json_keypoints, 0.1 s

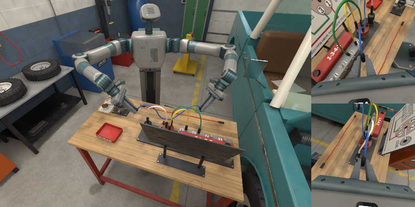R 723 -90 255, 5 59 -80, 100 -10 -1, 17. L 684 350 223, 17 -49 -86, -94 -33 1, 17. Base. Camera 1394 22 915, -74 2 -67, 3 100 0
{"right": {"points": [716.8, -161.1, 351.5, 705.2, -87.9, 255.3, 741.7, -91.6, 255.1]}, "left": {"points": [663.8, 409.1, 326.0, 666.5, 344.3, 223.4, 701.1, 356.4, 223.1]}, "base": [0.0, 0.0, 0.000]}

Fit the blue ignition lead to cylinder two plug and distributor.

{"right": {"points": [745.3, -134.0, 337.1, 741.5, -43.2, 258.1, 761.7, -44.5, 258.2]}, "left": {"points": [691.2, 442.8, 312.6, 716.6, 365.0, 224.3, 734.7, 373.4, 224.4]}, "base": [0.0, 0.1, 0.000]}
